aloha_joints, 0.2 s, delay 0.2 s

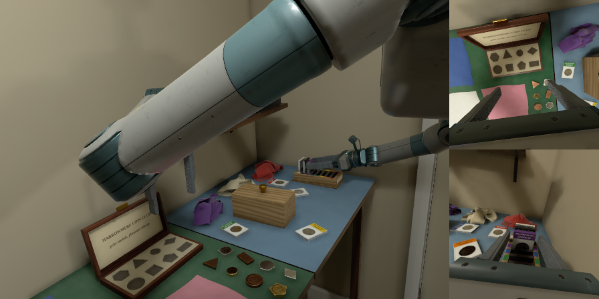R joints -13 35 10 65 -27 26 59, 530 -627 79, 97 1 -26, 1 -100 0, 76. L joints 55 24 -65 91 58 -98 57, 614 122 217, 0 0 -100, 0 -100 0, 128. Torso joints 931. Base. Camera 8 659 589, 59 -75 -30, -80 -60 -8
[0.954, 0.426, -1.128, 1.594, 1.012, -1.717, 0.998, 1.00, -0.230, 0.610, 0.177, 1.142, -0.475, 0.455, 1.036, 0.60, 0.931, 0.000, 0.000, 0.000]

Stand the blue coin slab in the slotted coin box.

[0.954, 0.427, -1.128, 1.595, 1.012, -1.717, 0.999, 1.00, -0.327, 0.655, 0.187, 1.304, -0.458, 0.361, 1.086, 0.60, 0.931, 0.000, 0.000, 0.000]
